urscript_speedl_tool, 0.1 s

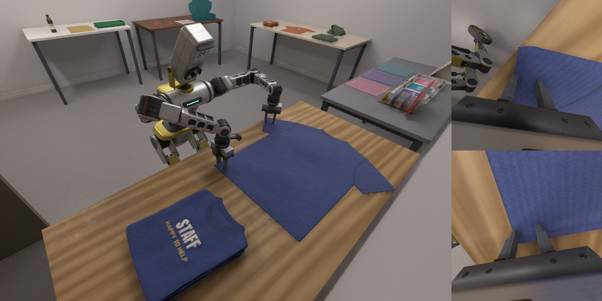R -3 722 736, 0 100 0, 65 0 -76, 36. L 286 722 1119, -1 100 0, 95 0 -32, 36. Base. Camera 1540, 1 65 76, 100 -2 0

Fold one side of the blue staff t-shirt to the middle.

speedl(in_tool([0.000, -0.002, 0.019, 0.00, 0.00, 0.00]), a=5) # right
rq_move(172) # right
speedl(in_tool([0.001, -0.003, 0.016, 0.00, 0.00, 0.00]), a=5) # left
rq_move(172) # left
set_base([0.000, 0.000, 0.00])
